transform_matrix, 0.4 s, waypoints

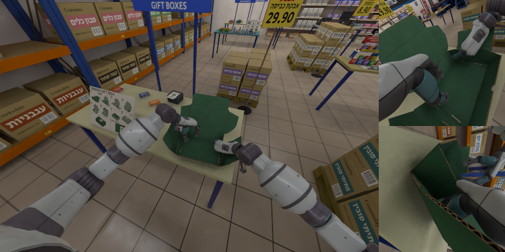R 693 -128 824, 75 -10 -66, 14 99 0, 0, tips 21 46 153, 30 63 155, 5 63 154. L 675 73 891, -7 -9 -99, -68 73 -2, 52, tips 21 -25 153, 30 -94 155, 6 -101 154. Base. Head 8 45. Camera 164 11 1498, 70 10 -71, 14 -99 0
right matrix: -0.652 0.135 0.746 0.693 0.086 0.991 -0.105 -0.128 -0.753 -0.004 -0.658 0.824; gripper: 0.000; thumb: 0.021 0.046 0.153; index: 0.030 0.063 0.155; middle: 0.005 0.063 0.154
left matrix: -0.728 -0.682 -0.068 0.675 -0.676 0.731 -0.094 0.073 0.114 -0.023 -0.993 0.891; gripper: 0.052; thumb: 0.021 -0.025 0.153; index: 0.030 -0.094 0.155; middle: 0.006 -0.101 0.154
base: 0.000 0.000 0.000
head: 0.140 0.785

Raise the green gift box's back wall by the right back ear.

right matrix: -0.658 0.135 0.741 0.692 0.084 0.991 -0.106 -0.128 -0.748 -0.007 -0.663 0.819; thumb: 0.026 0.077 0.139; index: 0.028 0.040 0.144; middle: 0.006 0.056 0.150
left matrix: -0.768 -0.639 -0.033 0.670 -0.636 0.768 -0.082 0.079 0.078 -0.042 -0.996 0.901; gripper: 0.035; thumb: 0.022 -0.033 0.152; index: 0.030 -0.084 0.154; middle: 0.006 -0.089 0.154
